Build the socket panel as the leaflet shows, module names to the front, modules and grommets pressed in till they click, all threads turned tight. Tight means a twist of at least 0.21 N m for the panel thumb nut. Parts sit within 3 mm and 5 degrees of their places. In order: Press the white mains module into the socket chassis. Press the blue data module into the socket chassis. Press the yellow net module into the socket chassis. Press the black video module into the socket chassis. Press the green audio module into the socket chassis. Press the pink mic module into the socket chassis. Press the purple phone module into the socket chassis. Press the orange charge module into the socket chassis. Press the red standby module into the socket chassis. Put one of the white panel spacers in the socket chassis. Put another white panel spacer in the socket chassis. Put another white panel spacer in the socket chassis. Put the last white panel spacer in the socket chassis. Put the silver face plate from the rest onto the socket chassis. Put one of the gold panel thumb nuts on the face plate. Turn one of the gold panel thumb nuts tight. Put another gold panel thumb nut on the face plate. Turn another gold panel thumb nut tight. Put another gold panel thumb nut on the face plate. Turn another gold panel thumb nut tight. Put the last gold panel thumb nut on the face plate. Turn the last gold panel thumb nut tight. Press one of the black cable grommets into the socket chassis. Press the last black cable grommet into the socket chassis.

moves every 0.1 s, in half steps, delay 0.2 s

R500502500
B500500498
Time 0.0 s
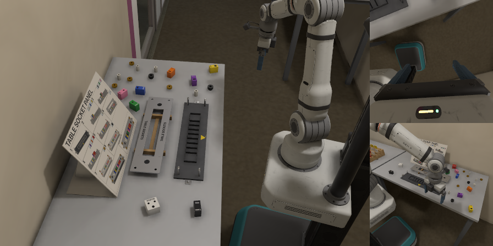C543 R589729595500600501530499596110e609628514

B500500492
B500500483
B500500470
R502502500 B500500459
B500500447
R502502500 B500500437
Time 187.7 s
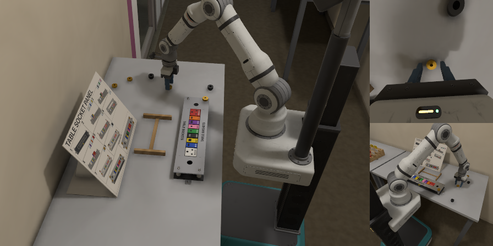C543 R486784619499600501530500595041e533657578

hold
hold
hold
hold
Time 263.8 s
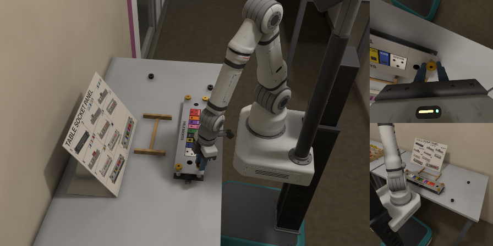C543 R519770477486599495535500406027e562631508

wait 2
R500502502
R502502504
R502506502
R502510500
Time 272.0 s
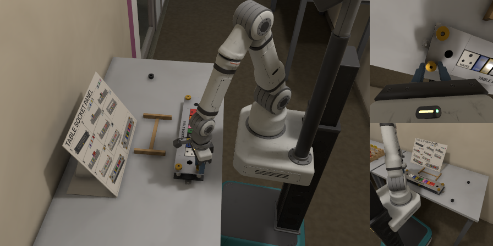C543 R519774477500600499450501587034e555634504

R500502500500374500500
R500502500500374502500
R500502500500374502500
R500502500500374500500
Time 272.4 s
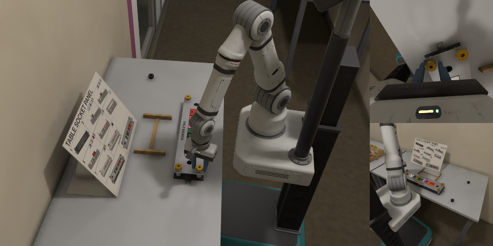C543 R519774477499600499401500516034e555634504

R500502500502374500500
R500502500500374500500
R500502500500374500500
R500502500500374500500
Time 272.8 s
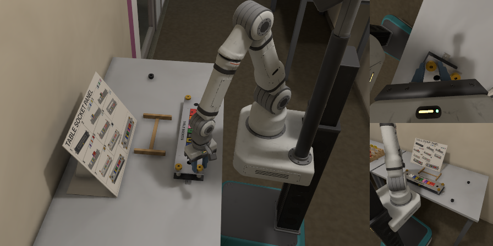C543 R519774477499600500426499433034e555634504

R500502500500374500500
R500502500500374500500
R500502500500382500500
R500502500500424500500
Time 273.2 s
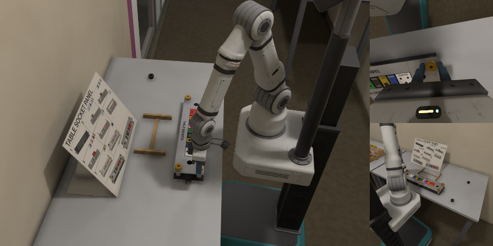C543 R519774477499600500506500400034e555634504

R500502500500468500500
hold
hold
R500502500500550500488
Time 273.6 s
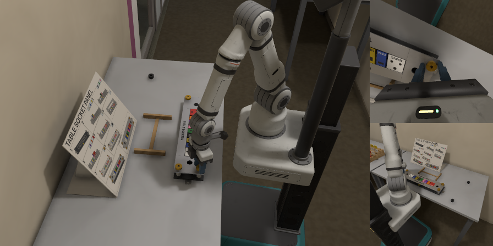C543 R519774477499600500540500408034e555634504

R500502500500600500500
R500502500500626500500
R500502500500626500500
R500502500500626500500
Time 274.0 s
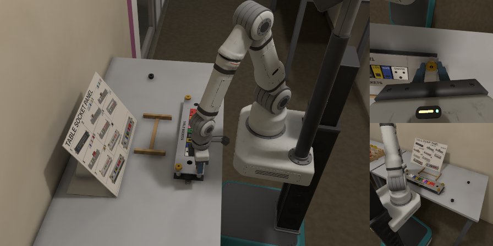C543 R519774477499600500485500401027e555634504

R500502500500626502500
R500502500500626500500
R500502500500626500500
R500502500500626500500
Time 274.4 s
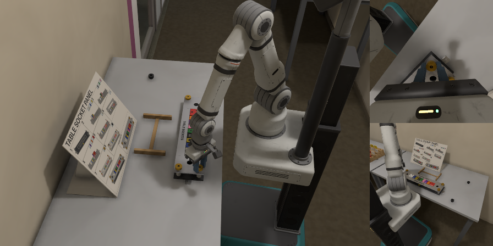C543 R519774477499600500414499449027e555634504

R500502500500626500500
R500502500500626500500
R500502500500626500500
R500502500500626500500
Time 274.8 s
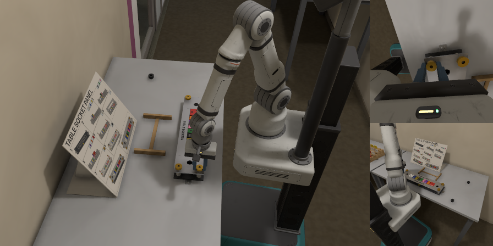C543 R519774477499600500406500535027e555634504

R498502500500626500500
R498502500500626500500
R498502500500626500500
R498502500500626500500
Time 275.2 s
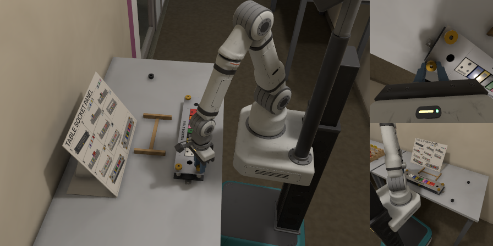C543 R519774477500600499469500595027e555634504

R498502500500628500500
R498502500500628500500
R498502502500626500500
R498502502500626500500
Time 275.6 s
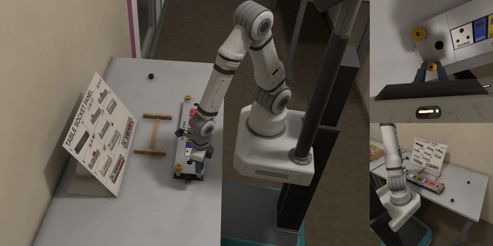C543 R519774477500600499555501584027e554634504

R498502502502626500500
R500502502502626500500
R500502502500626500500
R500502502500626500500
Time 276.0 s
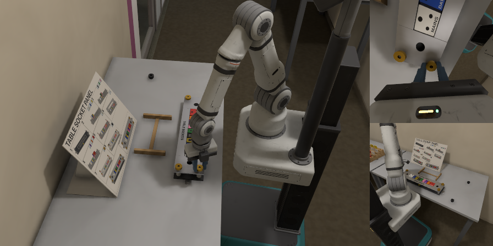C543 R519774477500600499599500510027e555634504

R500502502500610500510
R500502502502526500508
R500502500500436500500
R500502500500386500500
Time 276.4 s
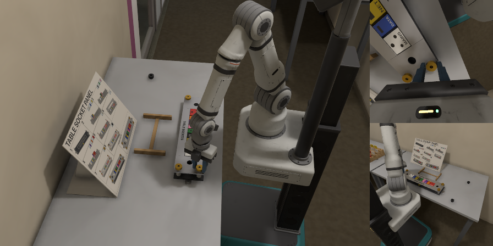C543 R519774477499600499586500449036e555634504

R500502500500374500500
R500502500500374500500
R500502500500374500500
R500502500500374500500
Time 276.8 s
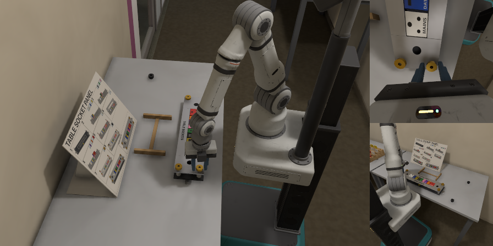C543 R519774477499600499595501531035e555634504

R500502500500374500500
R500502500500374500500
R500502500500374500500
R500502500500374500500
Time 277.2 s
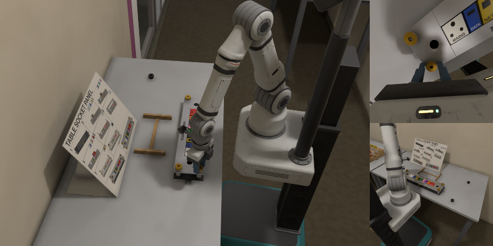C543 R519774477499600499536501593035e554634504

R500502500500374500500
R500502500500374500500
R500502500500374500500
R500502500500374500500
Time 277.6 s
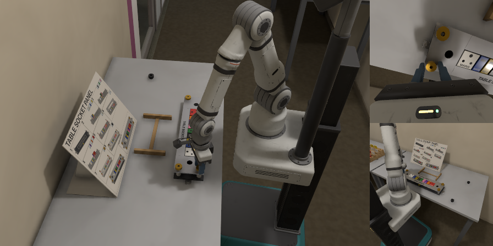C543 R519774477499600499450500587035e554634504

R500502500500374500500
R500502500500374500500
R500502500500374500500
R500502500500374500500
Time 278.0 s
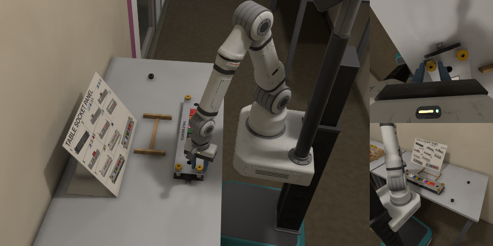C543 R519774477500600499401500515035e554634504

R500502500500374502500
R500502500500374502500
R502502500500374500500
R500502500500374500500
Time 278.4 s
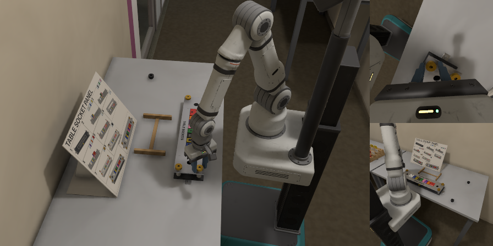C543 R519774477499600499426499433035e555634504

R500502500500382500500
R500502500500424500500
R500502500500468500500
hold
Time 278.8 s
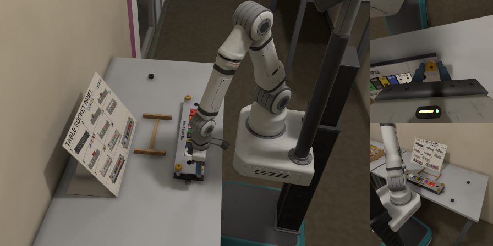C543 R519774477499600499493499400035e555634504

hold
hold
R500502500500502500487
hold
hold
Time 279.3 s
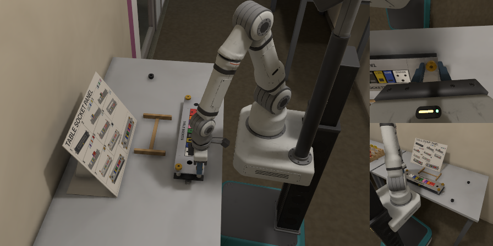C543 R519774477499600499496499400032e555634504

hold
R500502500500526500500
R500502500500574500500
R500502500500610500500
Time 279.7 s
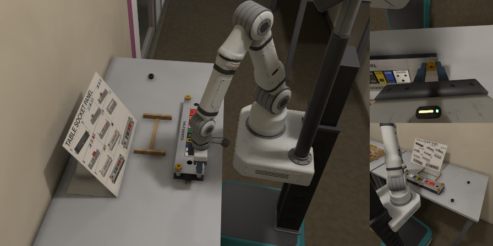C543 R519774477499600499489499401027e555634504

R500502500500624500500
R500502500500626500500
R500502500500626500500
R500502500500626500500
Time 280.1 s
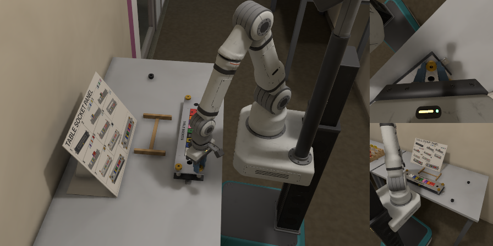C543 R519774477499600499420499440027e555634504

R500502500500626500500
R500502500500626500500
R500502500500626500500
R500502500500626500500
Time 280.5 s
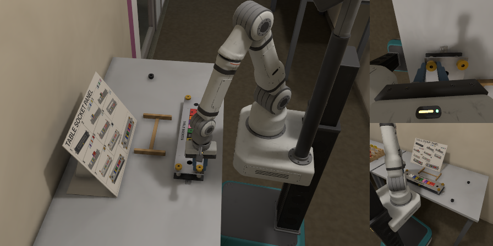C543 R519774477499600500403499525027e555634504

R500502500500626500500
R498502500500626500500
R498502500500626500500
R498502500500626500500
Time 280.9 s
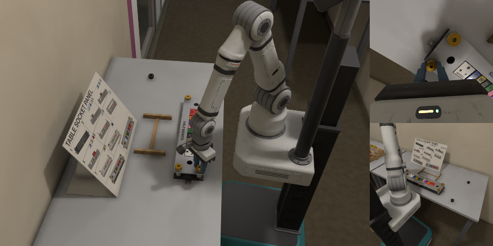C543 R519774477500600500458500591027e554634504

R498502500500626500500
R498502500500628502500
R498502500500628502500
R498502502500626500500
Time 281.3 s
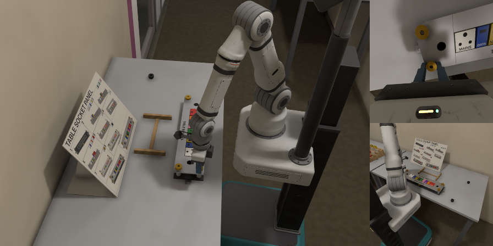C543 R519774477500600500545500589027e554634504

R500502502500626500500
R500502500500626500500
R500502500500626502500
R500502500500626502500
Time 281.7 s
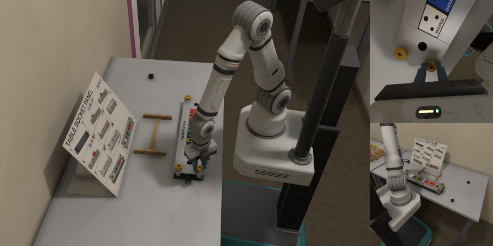C543 R519775477500600499598500521025e554634504

R500502500500626500500
R500502500500572500510
R498502500500478500509
R498502500500406500500
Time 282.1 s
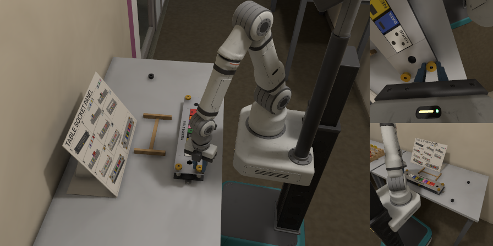C543 R519775477500600499585500447025e554634504

R500502500500378500500
R502502500500374500500
R502502500500374500500
R500502500500374500500
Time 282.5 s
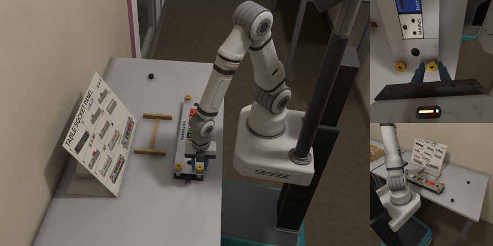C543 R519775477500600499598500519034e554634504

R500502500500374500500
R500502500500374500500
R500502500500374500500
R500502500500374500500
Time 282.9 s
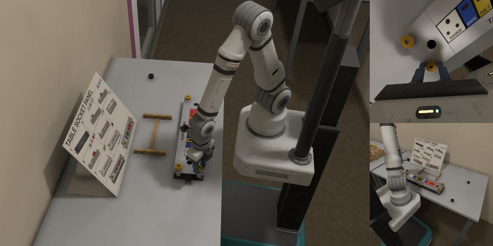C543 R519775477499600500546501589034e554634504

R500502500500374500500
R500502500500374500500
R500502500500374500500
R500502500500374500500
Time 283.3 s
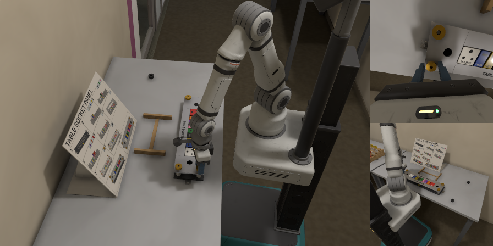C543 R519775477499600499460500592034e554634504

R500502500500374500500
R500502500500374500500
R500502500500374500500
R500502500500374500500
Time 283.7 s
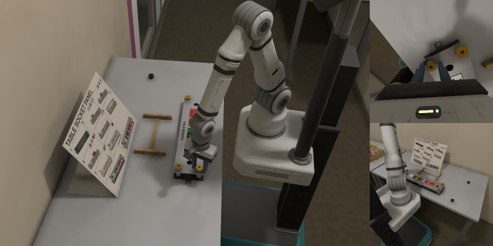C543 R519775477499600499404500527034e554634504

R500502500500374500500
R500502500500374500500
R500502500500374502500
R500502500500374502500
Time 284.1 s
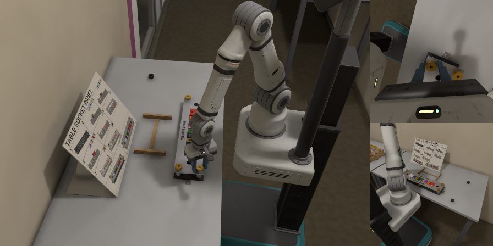C543 R519775477500600499419499442034e554634504

R500502500500374500500
R500502500500400500500
R500502500500448500500
hold
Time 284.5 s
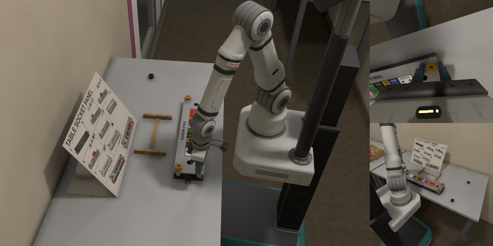C543 R519775477499600499489499401034e554634504

hold
R500502500500500500487
hold
hold
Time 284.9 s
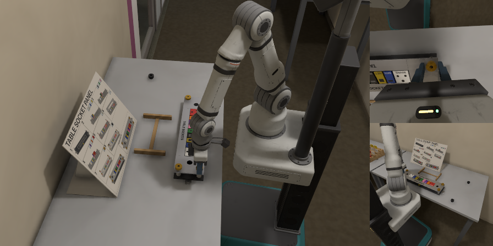C543 R519775477499600499496499400032e554634504

hold
R500502500500508500500
R500502500500550500500
R500502500500596500500
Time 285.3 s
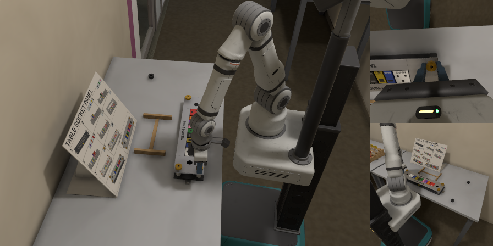C543 R519775477499600499494499400027e554634504

R500502500500620500500
R500502500500624500500
R500502500500626500500
R500502500500626500500
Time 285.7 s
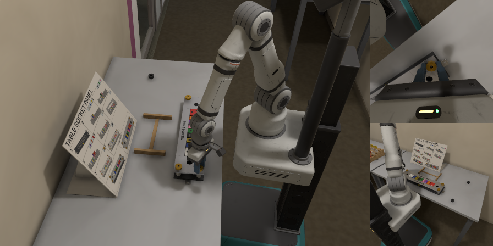C543 R519775477499600499427499431027e554634504

R500502500500626500500
R500502500500622500500
R500502500500594500500
R500502500500562500500
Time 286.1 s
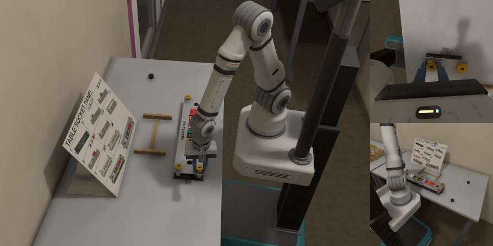C543 R519775477499600500401499513027e554634504

R500502500500546500500
R500502500500542500500
R500502500500542500500
R500502500500546500500
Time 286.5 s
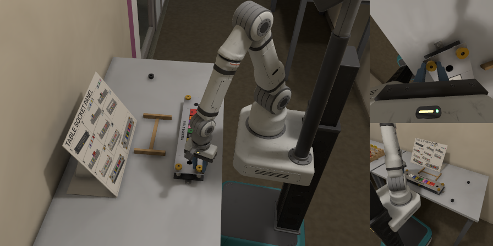C543 R519775477499600500413500550027e554634503

R500502500500574500500
R500502500500604500500
R500502500500622500500
R500502500500620500500
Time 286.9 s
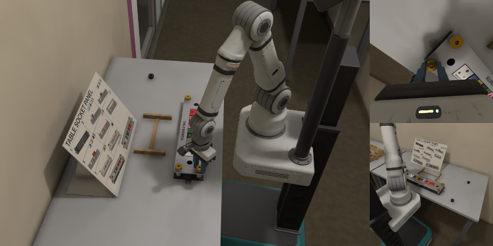C543 R519775477499600500449500586027e554634503

R500502500500594500500
R500502500500564500500
R500502500500546500500
R500502500500542500500
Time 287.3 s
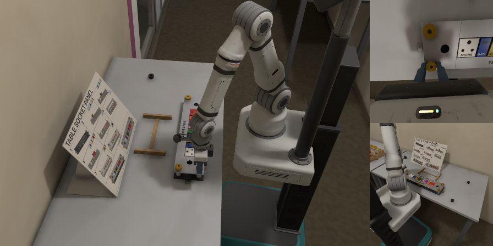C543 R519775477500600500514501599027e554634503

R500502500500542500500
R500502500500546500500
R500502500500574500500
R500502500500604500500
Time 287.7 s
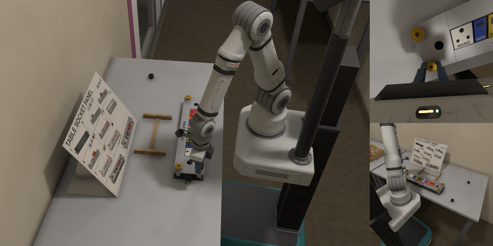C543 R519775477500600499543501590027e554634503

R500502500500622500500
R500502500500620500500
R500502500500592500500
R500502500500562500500
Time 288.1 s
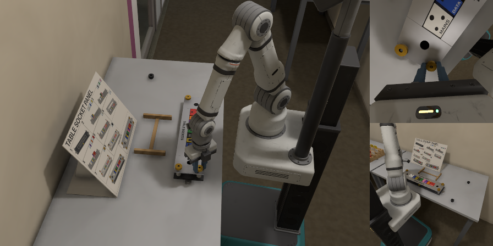C543 R519775477500600499594501533027e554634503

R500502500500546500500
R500502500500542500500
R500502500500542500500
R500502500500548500500
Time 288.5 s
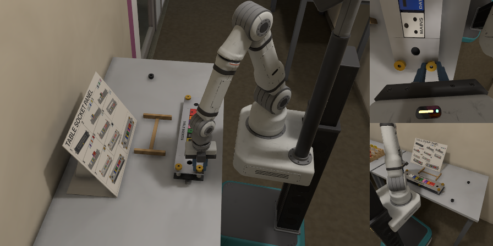C543 R519775477500600499600500495027e554634503

R500502500500574500500
R500502500500588500510
R500502500500522500507
R500502500500436500500
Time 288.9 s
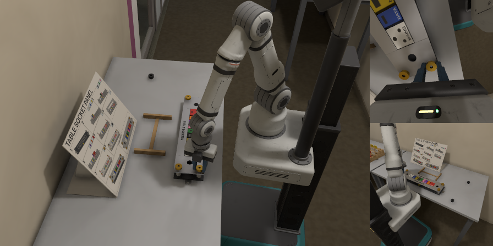C543 R519775477499600499586500449027e554634503

R500502500500384500500
R500502500500374500500
R500502500500374500500
R500502500500374500500
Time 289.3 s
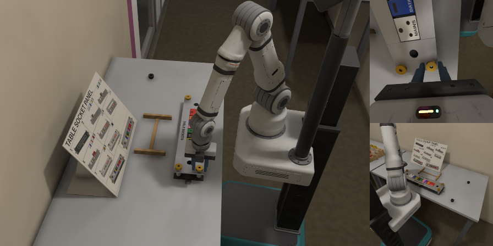C543 R519775477499600499600501509034e554634503

R500502500500374500500
R500502500500374500500
R500502502500374500500
R500502502500372500500
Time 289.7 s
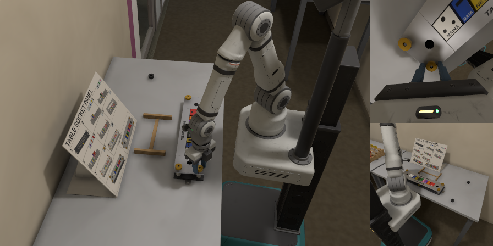C543 R519775477499600499555501583034e554634503

R500502500500372500500
R500502500500374500500
R500502500500374500500
R500502500500374500500
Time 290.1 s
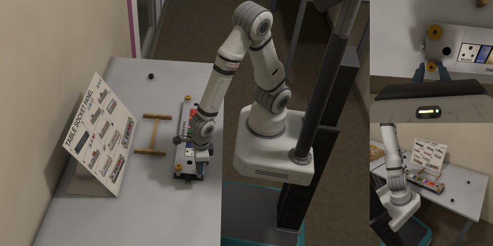C543 R519775477499600499469500595034e554634504

R500502500500374500500
R500502500500374500500
R500502500500374500500
R500502500500372500500
